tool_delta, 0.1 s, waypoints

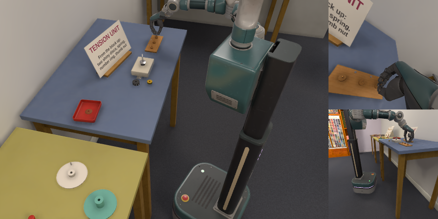R -33 868 1467, 0 100 -1, -87 1 50, 8, tips 15 33 124, 24 55 125, 7 57 125, -10 40 62, -22 40 57. Base. Camera 1798, 1 72 69, 100 -1 0

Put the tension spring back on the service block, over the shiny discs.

R510497470500500500492t500506499i500498499m499497499r500501499l500501499 B500500501
